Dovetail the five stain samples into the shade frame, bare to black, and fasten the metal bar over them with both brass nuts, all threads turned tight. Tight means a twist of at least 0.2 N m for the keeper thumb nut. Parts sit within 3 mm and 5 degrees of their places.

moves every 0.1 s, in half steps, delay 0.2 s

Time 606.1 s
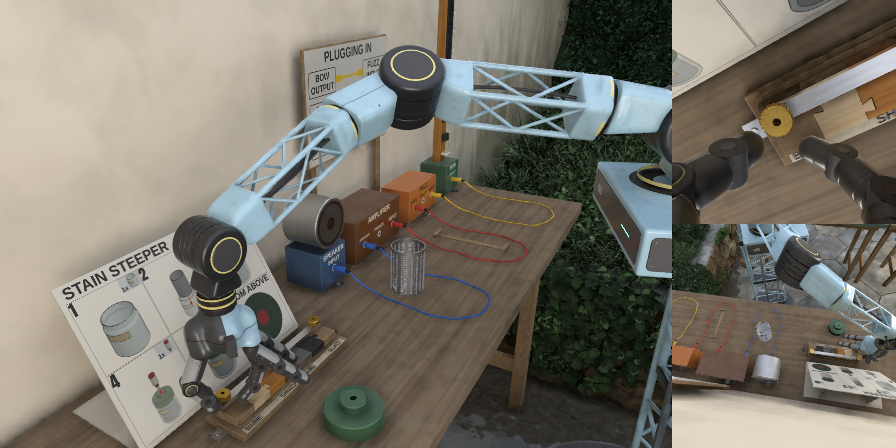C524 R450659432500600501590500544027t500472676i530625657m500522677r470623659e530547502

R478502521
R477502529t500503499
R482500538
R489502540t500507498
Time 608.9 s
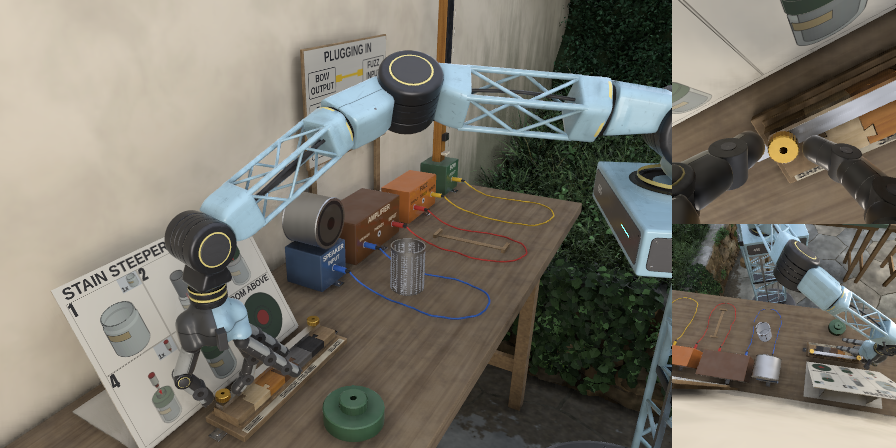C524 R445660436500600500590499545030t500472676i530625657m500525678r470623658e530549503

hold
R496498508
R488498517
R471498512
R460500499
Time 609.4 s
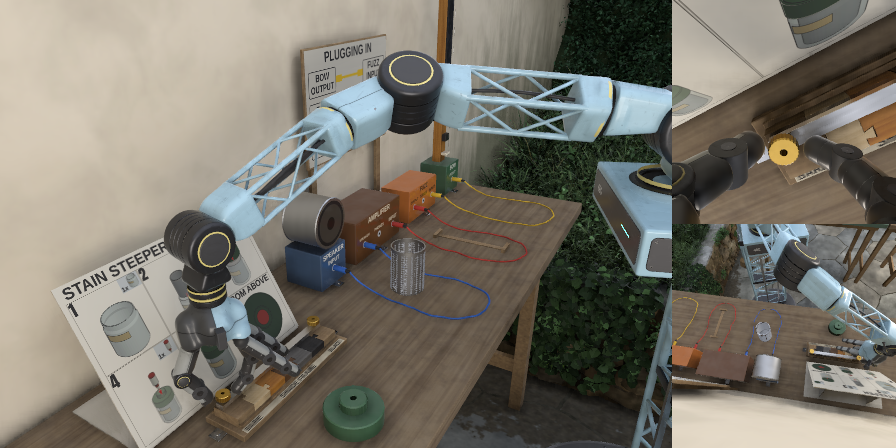C524 R444659437500600500590499544031t500472676i530625657m500526678r470623658e530549503

R480502491
R507500489
R521498485
R521500475m500497499
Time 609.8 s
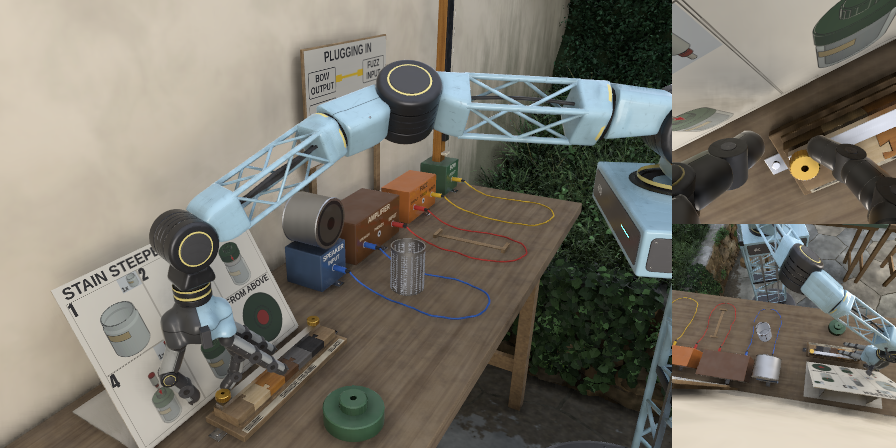C524 R439660437501600501590499544034t500472676i530625657m500529678r470623658e529553499

R516500469m500496499
R510500468m500493499
R501500470m500490498
R501498476m500489498
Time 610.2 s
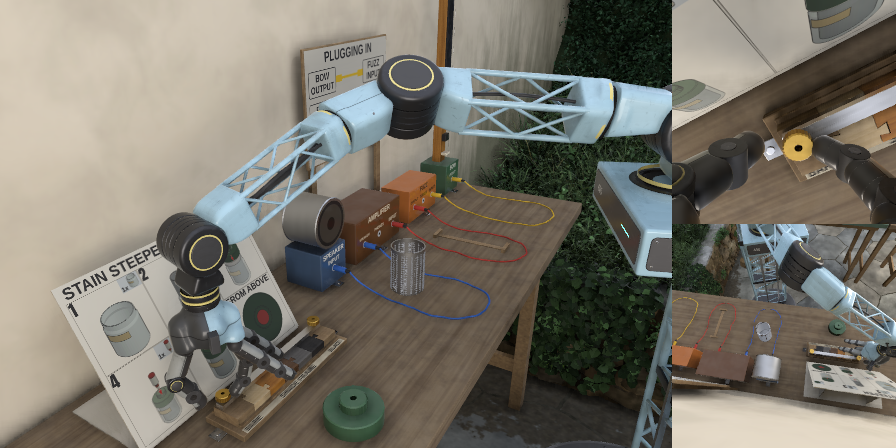C524 R443659433501600501589499545037t500472676i530625657m500533679r470623658e529551499

R518498490m500488498
R538498508m500490498e504482536
R548498523m500499500e507472549
R542500528m500504501e508474548
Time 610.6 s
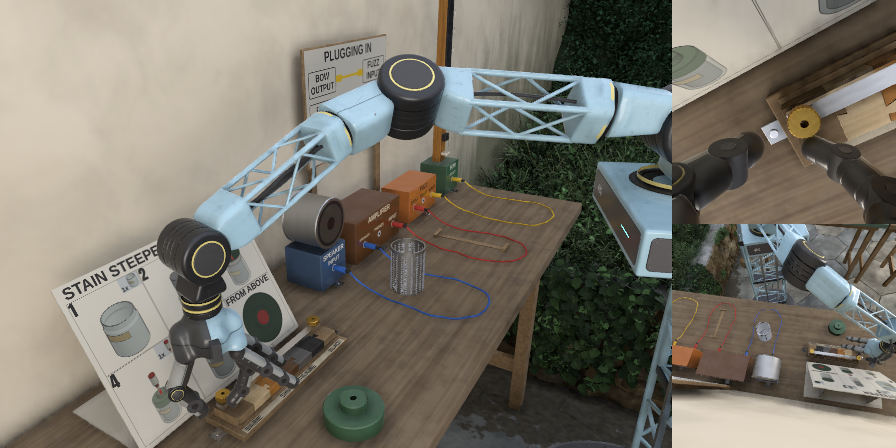C524 R445660429500600501590499545027t500472676i530625657m500523677r470623658e529550497

R516498523m500505501
R490500516
R478502521
R476502528
